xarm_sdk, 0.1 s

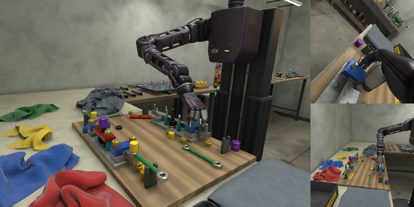R 365 99 75, 2 0 -100, 0 100 0, 40, tips 13 12 104, 20 65 105, 5 65 105, -8 33 52, -18 33 46. Base. Camera 879 545 319, -58 -78 -25, -81 59 3
arm.set_servo_cartesian([364.6, 99.0, 74.7, -179.7, 1.0, 179.9])
arm.set_gripper_position(425)
arm.move_thumb(12.6, 12.5, 104.4)
arm.move_index(19.7, 65.4, 105.2)
arm.move_middle(5.0, 65.4, 105.3)
arm.move_ring(-8.1, 33.2, 51.9)
arm.move_little(-18.4, 33.4, 46.2)
base.move(0.0, 0.0, 0.0)

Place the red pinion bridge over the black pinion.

arm.set_servo_cartesian([364.5, 99.1, 93.4, -179.3, 0.9, 179.9])
arm.set_gripper_position(427)
arm.move_thumb(12.8, 12.0, 104.5)
arm.move_index(19.7, 65.6, 105.3)
arm.move_middle(5.0, 65.6, 105.4)
arm.move_ring(-8.1, 33.9, 54.4)
arm.move_little(-17.5, 32.5, 49.7)
